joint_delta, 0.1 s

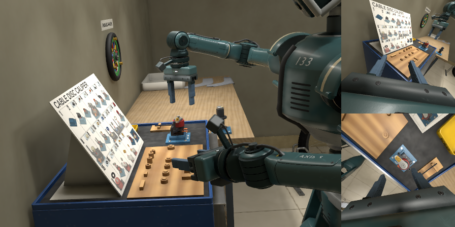R joints 82 78 -66 108 93 -106 157, 394 -398 147, 1 0 -100, 81 -59 1, 70. L joints 61 85 -82 137 -9 3 -99, 396 146 144, 55 -81 -20, -83 -56 0, 60. Torso joints 460. Base. Camera 419 953 466, 1 -97 -26, -100 1 -8

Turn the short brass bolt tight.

done
